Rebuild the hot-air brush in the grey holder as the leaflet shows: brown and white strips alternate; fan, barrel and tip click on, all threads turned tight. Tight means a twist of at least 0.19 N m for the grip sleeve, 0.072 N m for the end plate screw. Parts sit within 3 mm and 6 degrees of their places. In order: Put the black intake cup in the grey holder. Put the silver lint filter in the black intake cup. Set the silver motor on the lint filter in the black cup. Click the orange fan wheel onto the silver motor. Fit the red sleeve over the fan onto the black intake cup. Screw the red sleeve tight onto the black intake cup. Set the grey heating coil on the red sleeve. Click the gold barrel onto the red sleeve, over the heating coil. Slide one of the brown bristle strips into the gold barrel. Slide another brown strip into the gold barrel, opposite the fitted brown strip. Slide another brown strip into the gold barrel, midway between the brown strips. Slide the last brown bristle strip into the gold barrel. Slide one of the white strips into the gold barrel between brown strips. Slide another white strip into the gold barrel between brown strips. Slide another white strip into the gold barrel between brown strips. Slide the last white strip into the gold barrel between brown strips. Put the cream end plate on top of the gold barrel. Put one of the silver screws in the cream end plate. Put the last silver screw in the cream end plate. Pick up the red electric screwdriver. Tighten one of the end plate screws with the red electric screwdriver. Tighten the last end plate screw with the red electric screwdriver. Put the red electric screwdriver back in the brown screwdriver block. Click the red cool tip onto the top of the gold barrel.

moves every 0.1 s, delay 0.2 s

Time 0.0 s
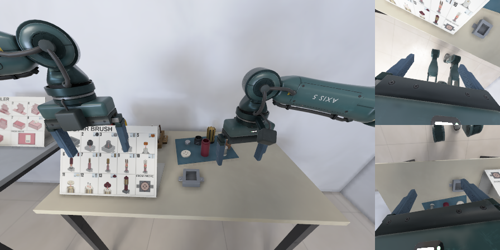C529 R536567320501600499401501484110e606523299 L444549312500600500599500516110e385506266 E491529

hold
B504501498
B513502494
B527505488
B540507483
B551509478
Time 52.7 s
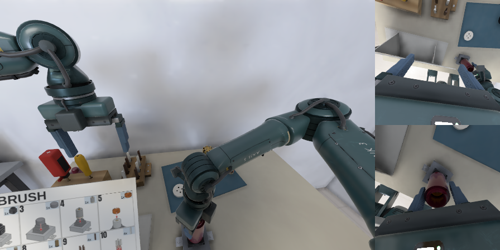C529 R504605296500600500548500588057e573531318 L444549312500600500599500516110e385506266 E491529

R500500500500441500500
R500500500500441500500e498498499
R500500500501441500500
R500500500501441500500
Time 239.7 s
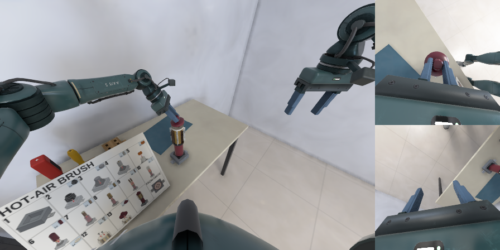C540 R588555336501600500400501498075e621510269 L483586368559581501501500400024e411533307 E500540

L503505500
L504502500
L504500500
L504500500
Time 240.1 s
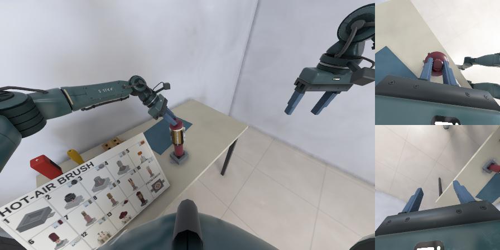C540 R588555336500600500400500498075e621510269 L483588366563578501501500400024e405536305 E500540

L504501500500501503500
L504502500500501507500
L503503500500500509500
L503503500500499510500
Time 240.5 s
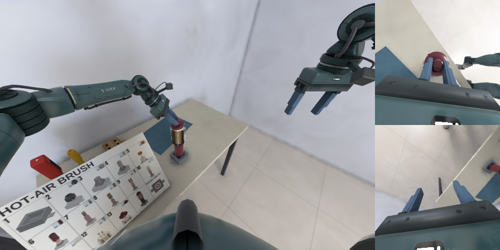C540 R588555336501600500400501498075e621510269 L484588366561580500500500400024e407535305 E500540

L502502500500500510500
L501502500500500510500
L499502500500500506500
L497501500
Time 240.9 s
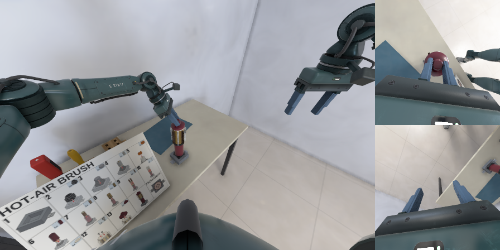C540 R588555336501600500400501498075e621510269 L485589366550587500500500400024e412531308 E500540

hold
L499500500
hold
hold
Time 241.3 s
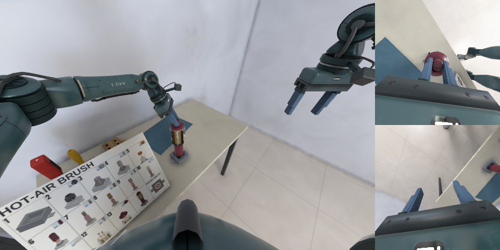C540 R588555336501600500400501498075e621510269 L485589366545589500500500400024e413529308 E500540

L500504500
L500507500
L500510499
L500513499
hold
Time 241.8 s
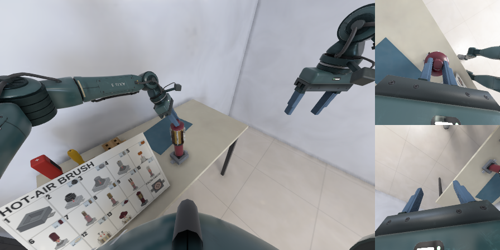C540 R588555336501600500400501498075e621510270 L485589367546589501500501400024e413530308 E500540

hold
L500508499
L500503499
hold
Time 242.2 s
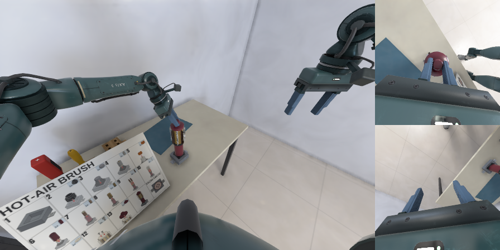C540 R588555336501600500400501498075e621510270 L484590367546589501501501400024e413530308 E500540

L501502499
hold
hold
L500502499499500500512
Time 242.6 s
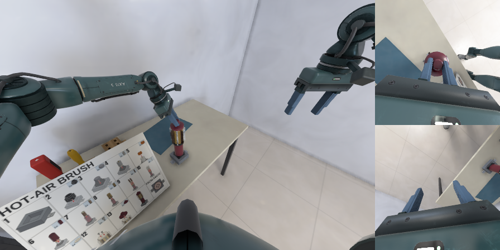C540 R588555336500600500400500498075e621510269 L484590366545589501501501400024e413530308 E500540

hold
hold
hold
L500498500
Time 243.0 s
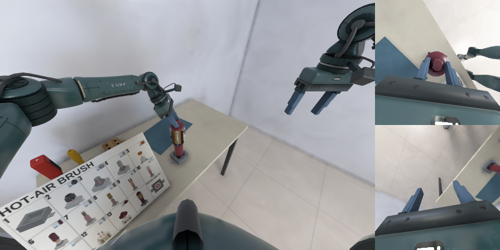C540 R588555336500600500400500498075e621510269 L484590366545589500501500400036e413530308 E500540

L500486500e501489499
L498473500
L489470495
L476475490
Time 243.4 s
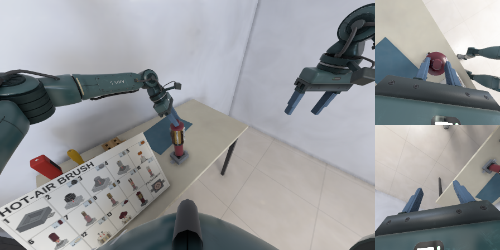C540 R588555336501600500400501498075e621510269 L484586366545589500501500400036e413528308 E500540

L464485485
L457495482
L454500480
L453500480
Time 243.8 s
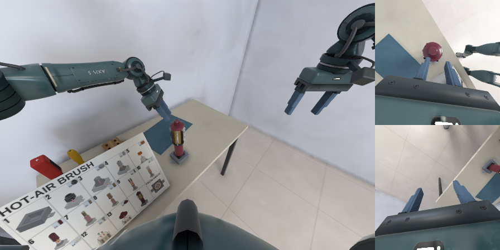C540 R588555336500600500400500498075e621510269 L473577361545589500501500400036e405523303 E500540

L453500480
L455500481
L461500484
L470500487
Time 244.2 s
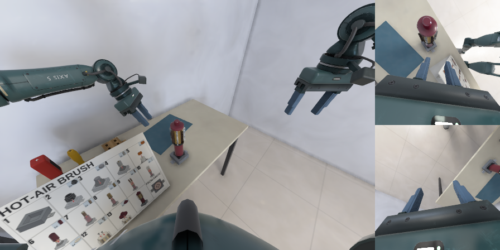C540 R588555336500600500400500498075e621510269 L456578354546589500501500400036e389523291 E500540

L484501493
hold
L500500500
L500500500
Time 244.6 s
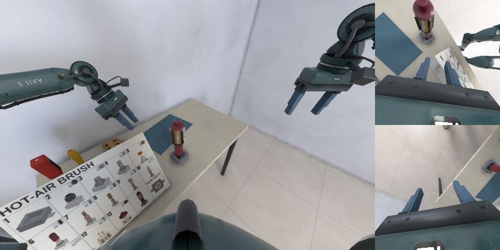C540 R588555336500600500400500498075e621510269 L444578348546589500501500400036e381525283 E500540

L500500500501500500500
L500500500
hold
hold
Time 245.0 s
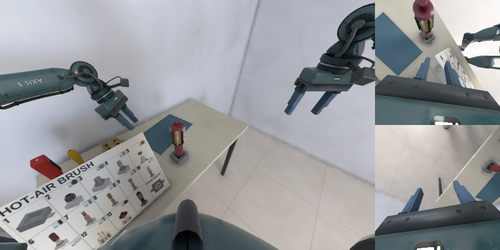C540 R588555336500600500400500498075e621510269 L443578348546589501501500400036e381525283 E500540

hold
hold
hold
hold
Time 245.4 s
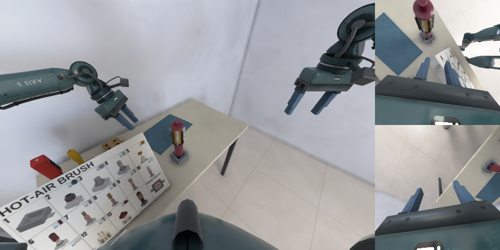C540 R588555336501600500400501498075e621510269 L443578348546589501501500400036e381525283 E500540

hold
hold
hold
hold
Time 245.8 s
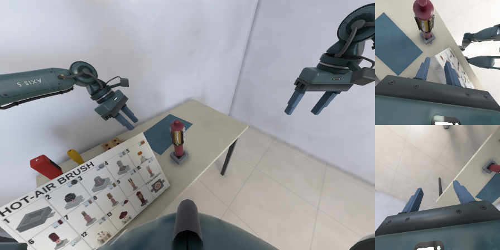C540 R588555336501600500400501498075e621510269 L443578348546589501501500400036e381525283 E500540

done
